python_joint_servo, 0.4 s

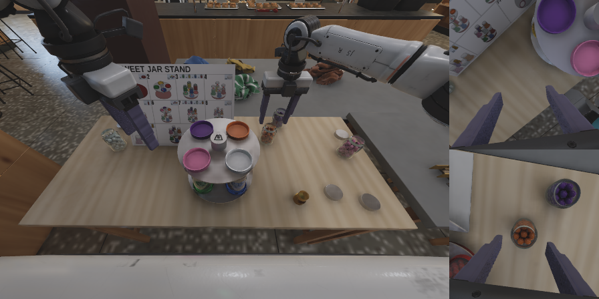R joints 93 27 -91 70 -87 92 42, 566 -179 122, -1 0 -100, 1 -100 0, 76. L joints 124 49 -106 115 -66 90 29, 389 204 227, 0 -1 -100, -55 -83 0, 76. Torso joints 354. Base. Head 0 53. Camera 144 0 495, 60 0 -80, 0 -100 0
right.servo_j([1.624, 0.478, -1.590, 1.218, -1.521, 1.603, 0.735])
right.gripper.move(0.076)
left.servo_j([2.161, 0.860, -1.851, 2.003, -1.155, 1.569, 0.505])
left.gripper.move(0.076)
torso.move(0.354)
base.move(0.000, 0.000, 0.000)
head.move(0.001, 0.921)

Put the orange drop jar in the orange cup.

right.servo_j([1.605, 0.479, -1.597, 1.222, -1.538, 1.573, 0.737])
left.servo_j([2.212, 1.130, -1.953, 2.028, -1.243, 1.643, 0.788])
